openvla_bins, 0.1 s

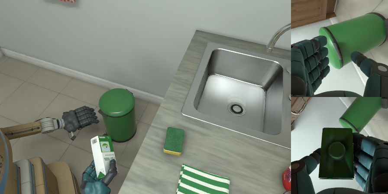R -193 336 1067, 16 -57 80, -77 43 46, 55, tips 0 -47 180, 43 34 183, 14 34 183, -14 34 183, -43 34 183. L -347 142 1406, 74 -6 68, -51 61 61, 55, tips 0 42 180, 43 -39 183, 14 -39 183, -14 -39 183, -43 -39 183. Camera 1550, 0 -65 -76

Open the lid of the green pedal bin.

128 131 132 128 128 128 65 128 128 128 128 128 128 128 128 128 128 128 128 128 128 128 128 132 132 128 128 128 90 128 128 128 128 128 128 128 128 128 128 128 128 128 128 128
